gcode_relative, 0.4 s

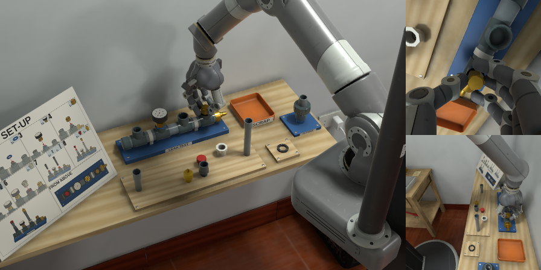R 689 -33 84, 0 0 -100, 99 12 0, 23, tips 0 -20 175, 30 7 174, 0 26 178, -30 7 174. Base. Camera -484 941 1395, 56 -46 -68, -64 -77 -1

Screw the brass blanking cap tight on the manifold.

G91 G1 X0.4 Y-0.1 Z-0.9 A-0.2 B0.4 C-48.7 S7.7
M100 (thumb) 0.0 -1.3 0.7
M100 (index) 0.0 0.6 1.0
M100 (middle) 0.0 2.4 0.8
M100 (base) -0.2 0.0 0.0
